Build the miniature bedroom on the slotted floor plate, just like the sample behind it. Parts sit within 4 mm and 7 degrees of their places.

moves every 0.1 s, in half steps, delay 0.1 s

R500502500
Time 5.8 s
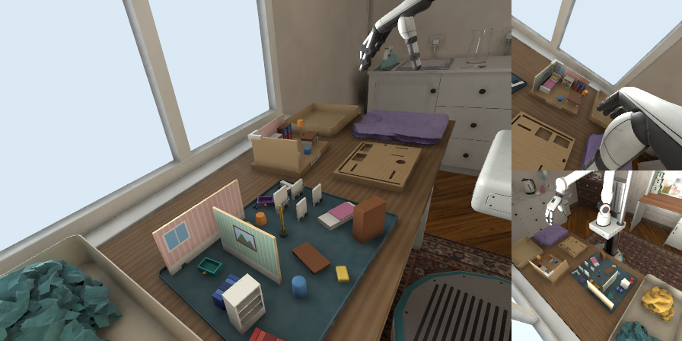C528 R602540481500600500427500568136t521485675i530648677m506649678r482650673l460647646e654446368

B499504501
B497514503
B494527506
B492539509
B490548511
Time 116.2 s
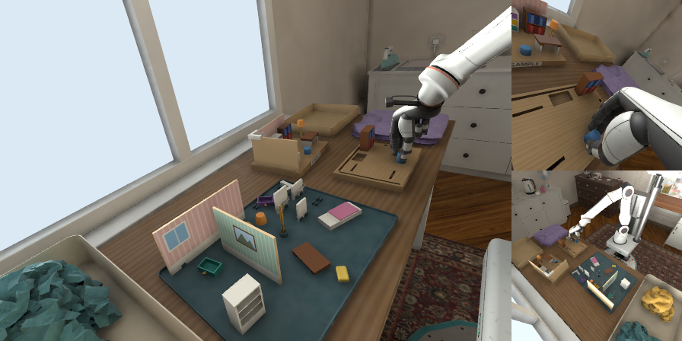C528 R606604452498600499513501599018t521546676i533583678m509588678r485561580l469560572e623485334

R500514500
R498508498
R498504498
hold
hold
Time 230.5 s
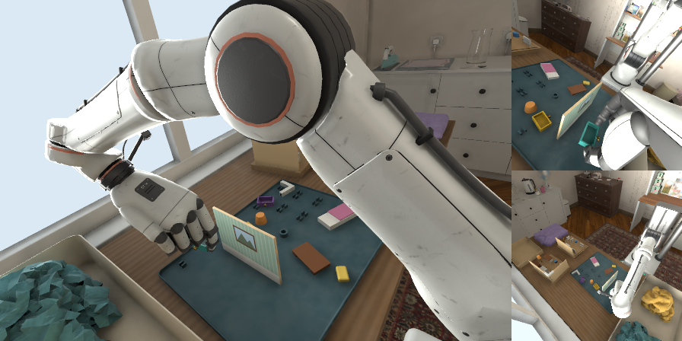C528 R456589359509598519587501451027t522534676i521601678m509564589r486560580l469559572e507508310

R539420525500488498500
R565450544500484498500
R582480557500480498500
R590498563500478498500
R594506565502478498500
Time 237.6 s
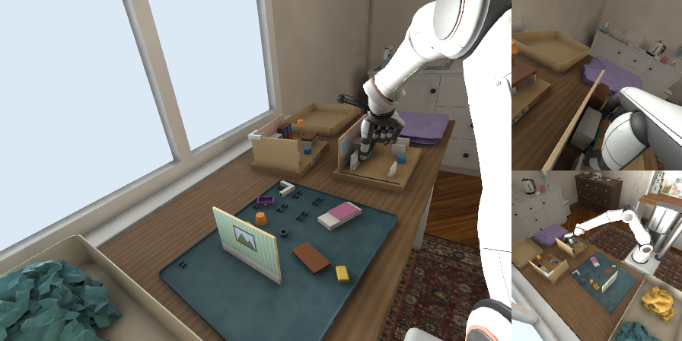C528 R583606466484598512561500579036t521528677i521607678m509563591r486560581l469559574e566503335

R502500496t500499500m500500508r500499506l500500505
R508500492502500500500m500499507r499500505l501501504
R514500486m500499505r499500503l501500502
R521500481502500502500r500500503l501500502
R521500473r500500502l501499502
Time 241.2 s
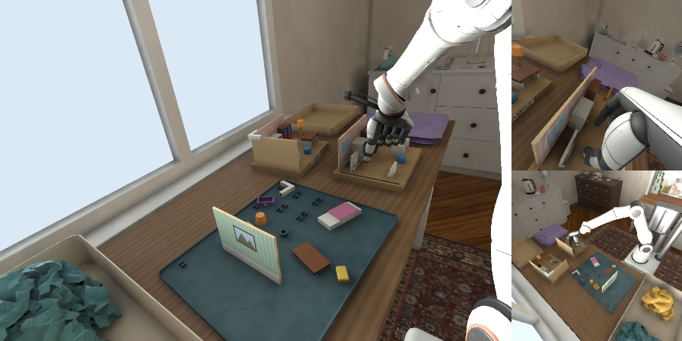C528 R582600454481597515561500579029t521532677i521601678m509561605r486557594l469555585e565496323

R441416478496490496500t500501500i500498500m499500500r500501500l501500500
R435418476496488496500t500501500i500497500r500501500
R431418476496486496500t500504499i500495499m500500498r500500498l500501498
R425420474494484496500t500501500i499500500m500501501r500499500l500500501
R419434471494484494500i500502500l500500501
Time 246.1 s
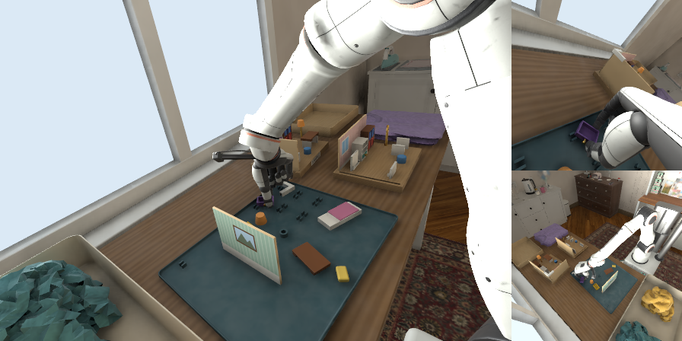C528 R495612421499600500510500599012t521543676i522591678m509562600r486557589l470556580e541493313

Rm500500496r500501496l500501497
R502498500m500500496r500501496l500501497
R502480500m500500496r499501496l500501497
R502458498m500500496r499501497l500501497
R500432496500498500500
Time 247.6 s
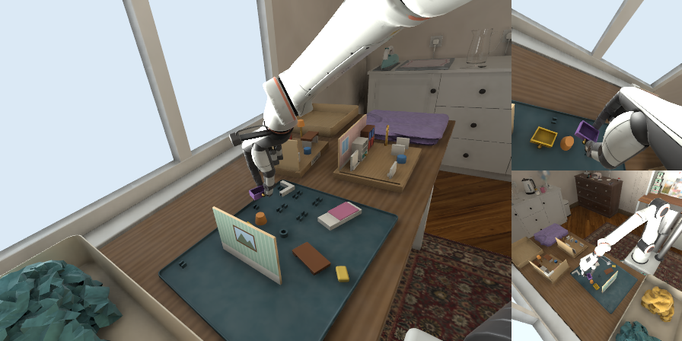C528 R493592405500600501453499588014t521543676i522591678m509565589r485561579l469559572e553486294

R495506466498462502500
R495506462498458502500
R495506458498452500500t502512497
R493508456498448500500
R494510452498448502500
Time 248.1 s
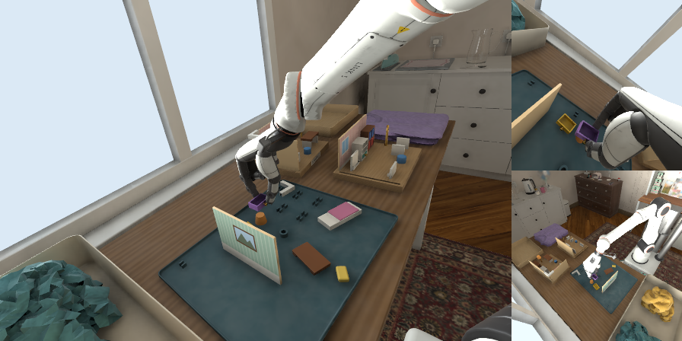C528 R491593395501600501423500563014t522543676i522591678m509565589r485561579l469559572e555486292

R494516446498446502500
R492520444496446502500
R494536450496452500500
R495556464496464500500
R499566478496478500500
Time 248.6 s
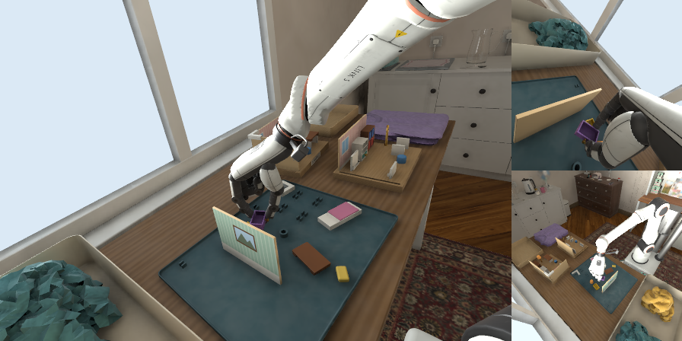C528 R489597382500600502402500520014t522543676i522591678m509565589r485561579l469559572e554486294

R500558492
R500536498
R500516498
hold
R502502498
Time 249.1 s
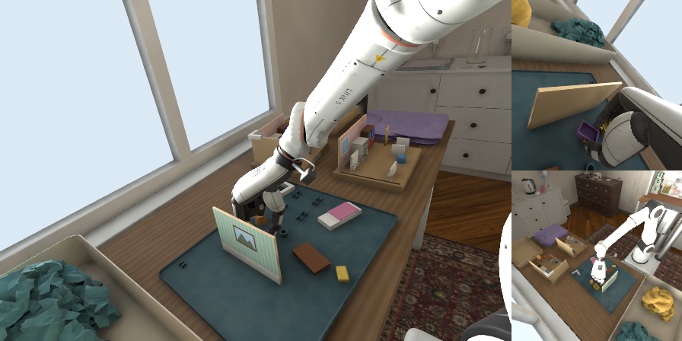C528 R489609379500600500400500510014t522543676i522591678m509565589r485561579l469559572e552488302

hold
R502504498
R500508498500500502500
R500512500
R502516500
R502516500
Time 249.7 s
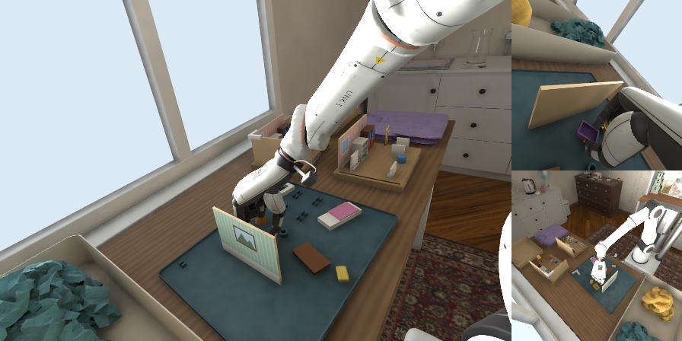C528 R489610379499600500400499510014t522543676i522591678m509565589r485561579l469559572e552488302

R500512498
R500508498
hold
hold
R500504500
R500506500
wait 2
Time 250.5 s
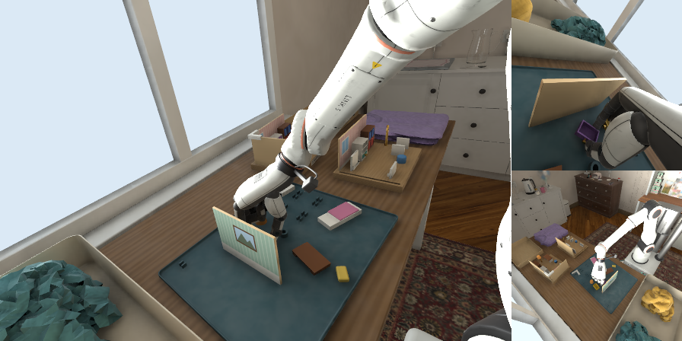C528 R489613379499600500400499510014t522543676i522592678m509565589r485561579l469559572e551488304

Rt501505499i500495499
Rt501500500i500499500
Rt500499500i500501500
Rt500499500i500502500
Rt500498500i500502500
Rt500497500i500503500
Rt500488500i500510500m500498506r500498505l501498505
Rt499480500i499519500m500497510l500498505
Rt499479500i499520500m500497511r500498509l501498508
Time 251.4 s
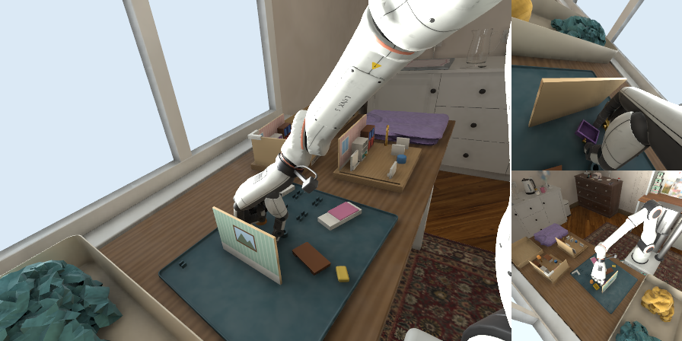C528 R489613379499600500400499510025t522535676i522599677m509563593r486559582l469558575e551488304

Rt499484500i499515500m500500508r500498507
Rt500491500i500508500m500501506r500500505l500500504
Rt500499500i500502500m500501504r500499505l501499504
Rt500506501i500496501
Rt500507501i500495501
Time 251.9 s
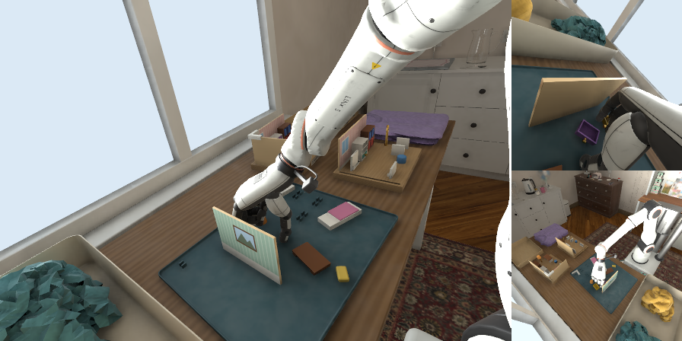C528 R489613379499600500400499510052t521517676i521617677m509562605r486557592l469556583e551488304

hold
Ri500495500
Rt500504500i500495500
Rt500502500i500497500
Rt501508499i501493499m500500498r500501498l500500498
Rt501513498i501488498m500499495r500500496l501500496
Rt501514498i501487498r500500496l501501496
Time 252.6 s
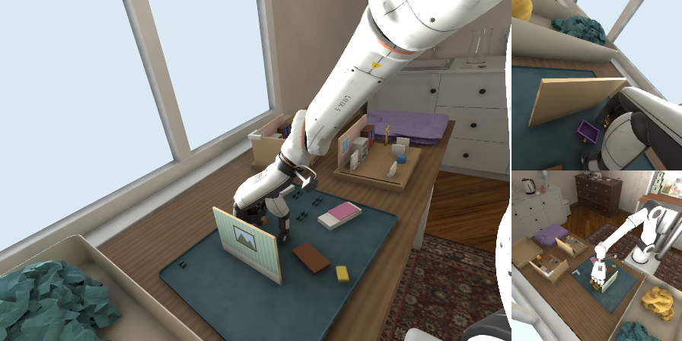C528 R489613379500600500400500510040t521524677i521608678m509562604r486557592l470555583e551488304

Rm500500495r500500496l501501496
R500492500t499492501i499508501m500500503r500500503l500500503
R500474500t499487502m500500503r500500503l500499502
R500466500498510502500t499491501m500500506r500500503l500500502
R502474498496528502500t500498500r500500502l500500502
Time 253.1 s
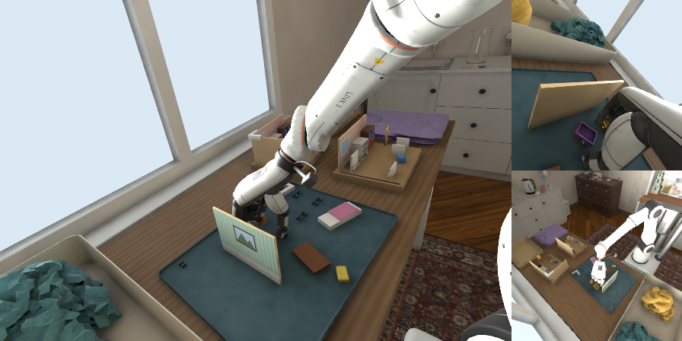C528 R489609379499600500401499511039t521524677i521607678m509561603r486557592l470555582e552488302

R504488498494540500500
R502492498494546500500t500501500
R502494498496550502500
R504494496496550504500
R504496496496548504500
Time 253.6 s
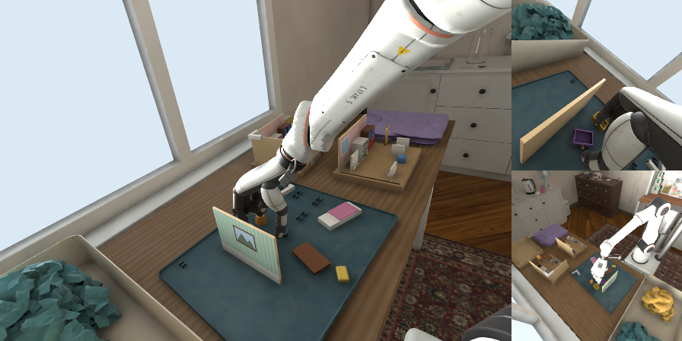C528 R489605379496600495413500550039t521524677i521608678m509561606r486557594l469556584e555486292

R506498496496550502500
R504498494496546502500
R504498494498538504500
R504500496500534502500
R504502498500532502500
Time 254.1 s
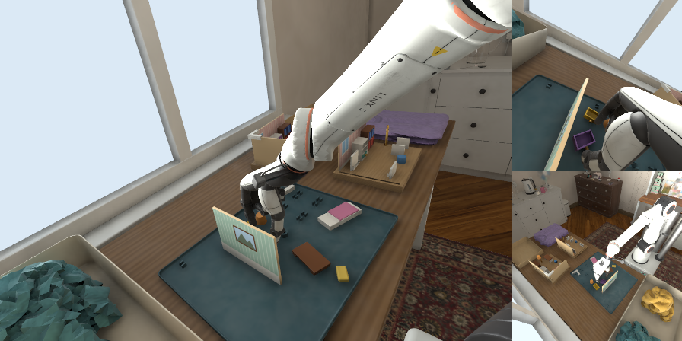C528 R490604377490599493442500581039t521524677i521608678m509561606r486557594l469556584e558485283

R502502496498526502500
R504502496498524502500
R502500498498524502500
R502500498500524502500
R502500498500524502500
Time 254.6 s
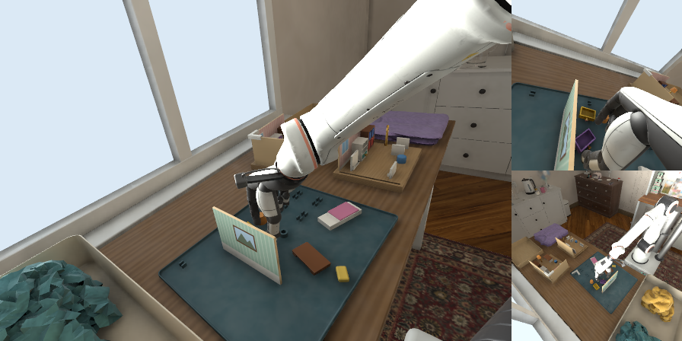C528 R490604377486599494464500593039t521524677i521608678m509561606r486557594l469556584e561485278

R504502496498524502500
R504502496498524502500
R504500496500526504500
R502500496500530504500
R502500494500534502500
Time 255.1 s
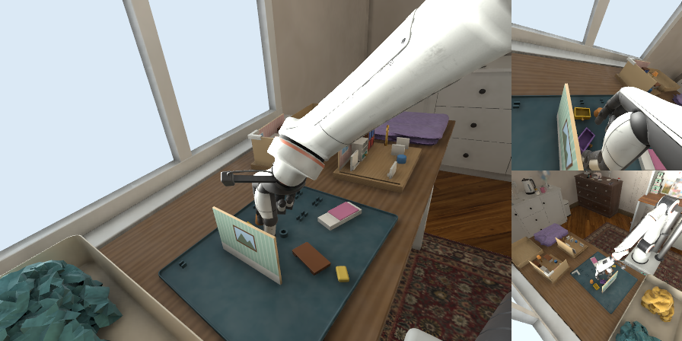C528 R491603376482598497487500599039t521524677i521608678m509561606r486557594l469556584e563485276

R502500496500532502500
R502500496502528502500
R502500498500516502500
hold
R500504500500500500500
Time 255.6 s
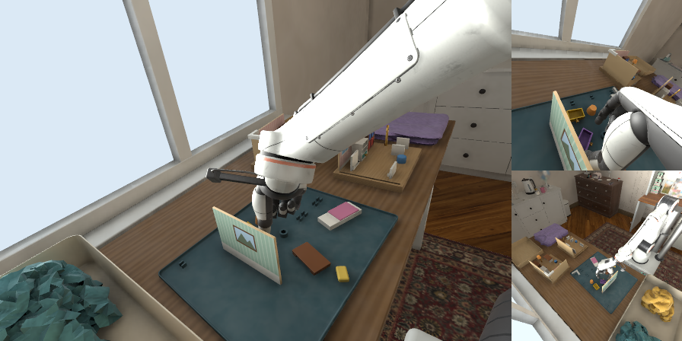C528 R492602375479598502510500599039t521524677i521608678m509561606r486557594l469556584e564485276

hold
hold
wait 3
R498504500
hold
R500504500
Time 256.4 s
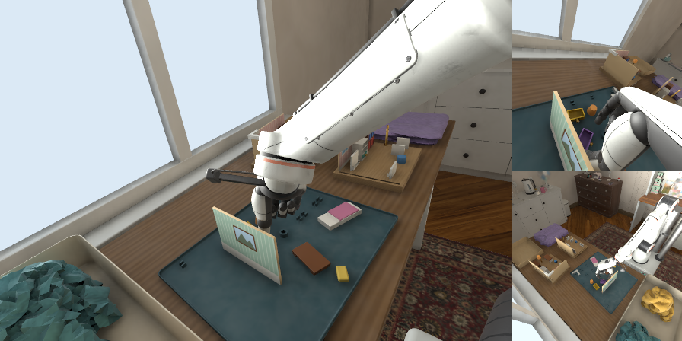C528 R491602375479598502510500600039t521524677i521608678m509561606r486557594l469556584e563485276

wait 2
R500518500
R502532500500502500500
R502540498
R500536498
R502532500
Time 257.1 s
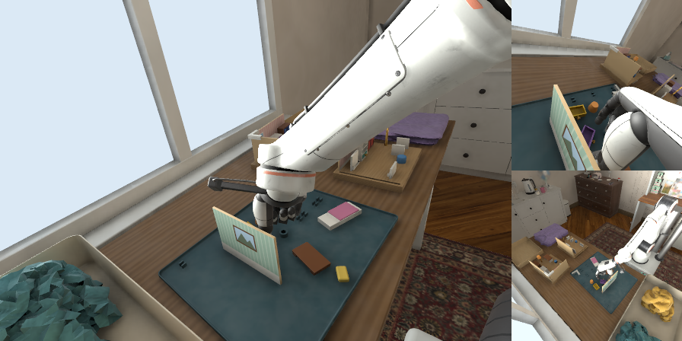C528 R491608375479598502511500599039t521524677i521608678m509561606r486557594l469556584e561485279

R502524500
R500514500
hold
hold
hold
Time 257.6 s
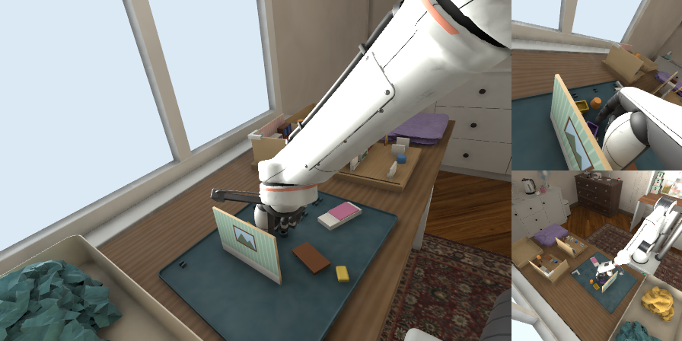C528 R491612375479598502511500599039t521524677i521608678m509561606r486557594l469556584e558485282

Rt500506500i500496500
hold
Rt500506500i500496500
Rt500505500i500496500
Rt500504500
Rt500504500i500496500
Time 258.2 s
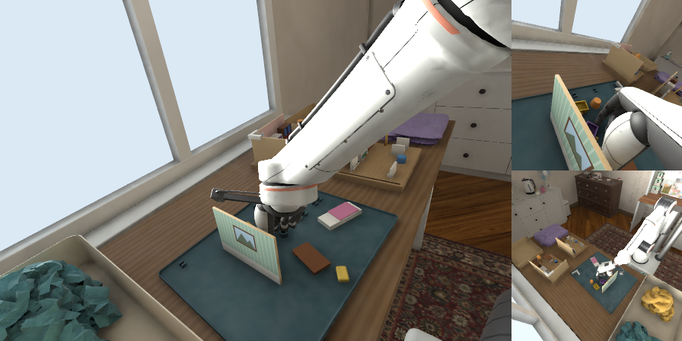C528 R491612375479598502511500599029t521532677i521603678m509561606r486557594l469556584e558485282

Rt500501500i500499500
Rt501504499i501496499m500500498r500500498l501500499
Rt501508498i501492499m500499495r500500496l501501496
Rt501509498i501491499r500500496
Ri501491499m500500495r500500496l501501496
Rt501509498i501490498m500500495r500500496l501501497
Rm500500495r500501496l501501497
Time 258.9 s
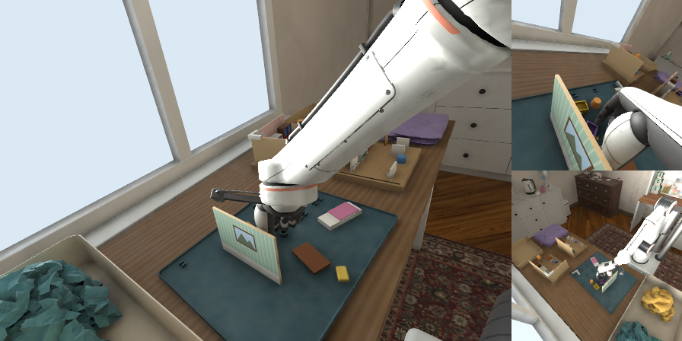C528 R491612375479598502511500599026t521534676i522601678m509561600r486557589l470557580e558485282

Rm500500496r500501496l500501497
Ri501491499m500500496r500501496l500501497
R506496504m500500496r499501496l500501497
R514482510500502500500
R529474523500504502500t500509499m500502498r500501497l500501498
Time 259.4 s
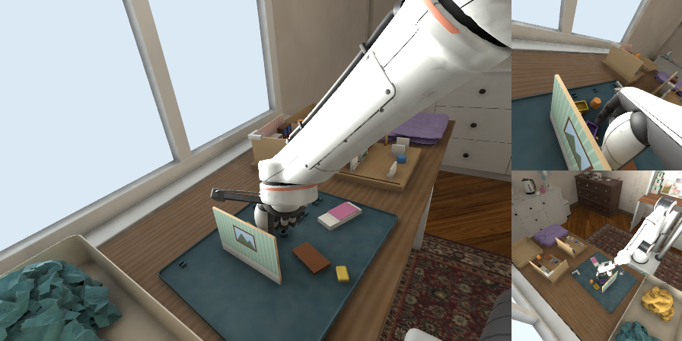C528 R492612376479598502511500599026t522534676i522601678m509561593r486558583l470558575e559485281

R549476542500506500500
R566480556500508500500m500502498r500502498
R574482562502510500500
R580480567502512500500
R578480567500514498500
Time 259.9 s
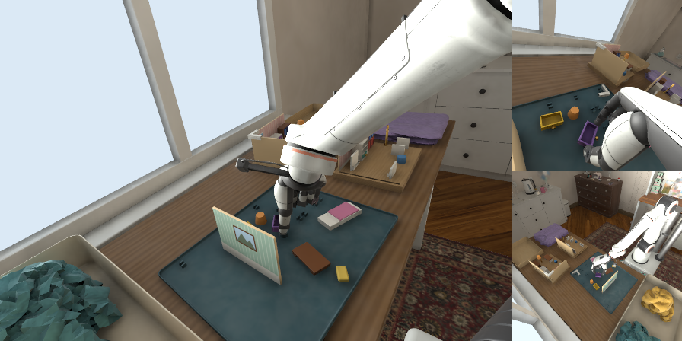C528 R506605388478598503517500599027t521534676i522601678m509563589r486560580l469560573e560485279

R578482567500514498500
R576482564502514498500
R580480567502516498500
R578480565502516498500
R578480565502516498500
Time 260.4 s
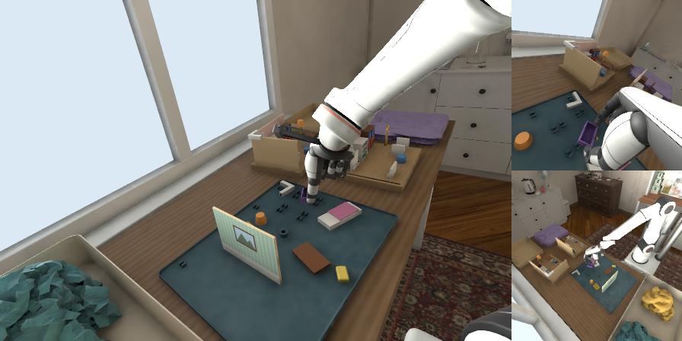C528 R527599406479598505529501596027t521534676i522601678m509563589r486560579l469560573e558485284

R578480565502516498500
R578480565502516498500
R580480567500516498500
R580480567500516496500
R580480567502516496500
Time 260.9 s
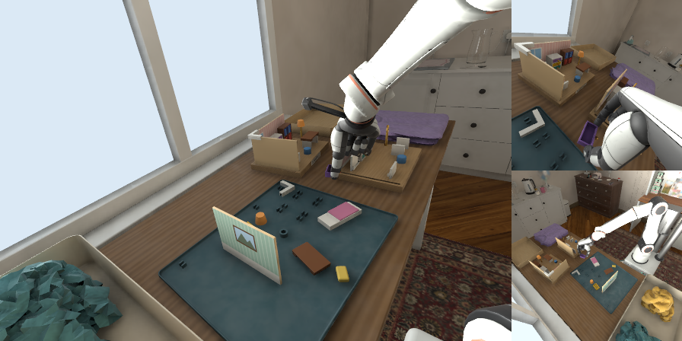C528 R548593425480598508542501591027t521534676i522601678m509563589r486560579l469560573e558486295

R576482564502514498500
R578480567502514498500
R578480567502514498500
R576480564502514498500
R578484565502512498500
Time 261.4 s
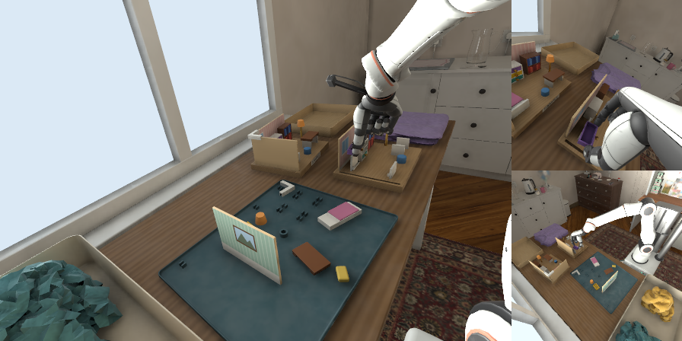C528 R570587443481598510553501585027t521534676i522601678m509563589r486560579l469560572e561490310

R578486567502512498500
R566506556502510498500
R547536540502506498500
R523556523502504498500
R508554508
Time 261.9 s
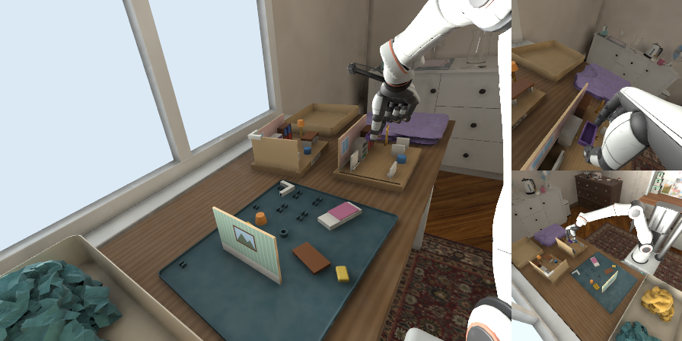C528 R588587459482598512560502580027t521534676i522601678m509563589r486560579l469560572e567497325

R500540500
hold
hold
hold
R498502498
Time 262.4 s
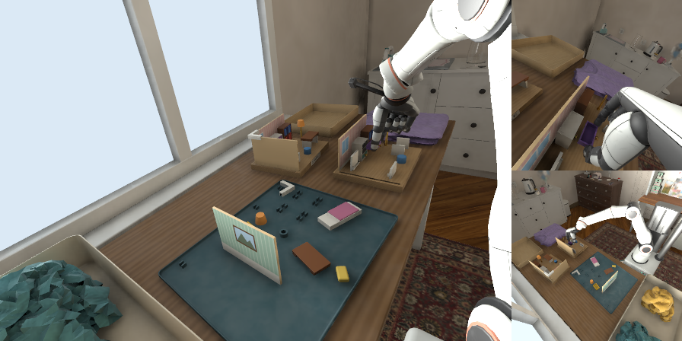C528 R590595461483598513561500579027t521534676i522601678m509563589r486560579l469560572e568499328

hold
Rt502509498m500501500r499501500
R498500496
hold
hold
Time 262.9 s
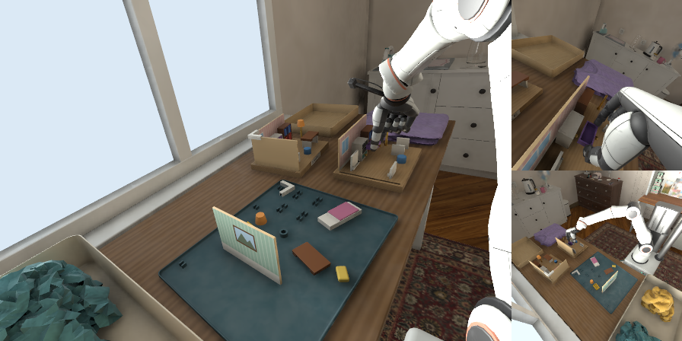C528 R589595460483598513561500579028t522534676i522601678m509564589r485561580l469560573e568499328

hold
R494500502502498498500
R490500504504496496500
R490500504
R492500504
R494500504
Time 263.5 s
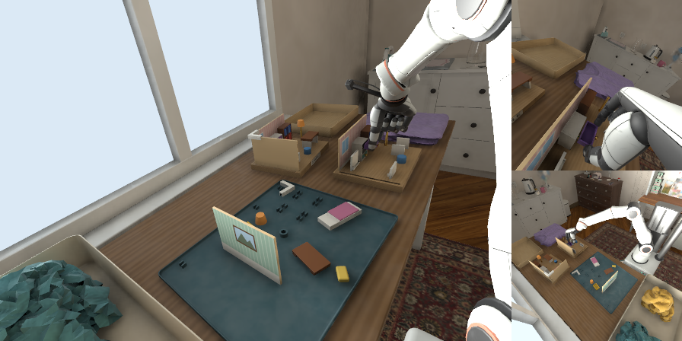C528 R588595462485598514560498580028t522534676i522601678m509564589r485561580l469560573e567499328

R494502504
R494502502
R494502502
R494500504
R492500504
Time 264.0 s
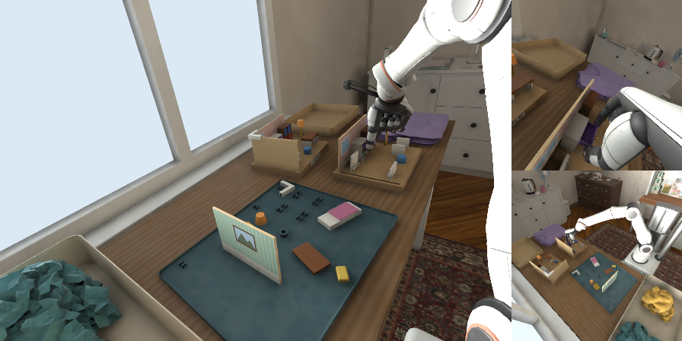C528 R586595463485598514560498580028t522534676i522601678m509564589r485561580l469560573e567499329

R492500502t500509499
R494500502
R494502504
R494502504
R494500504
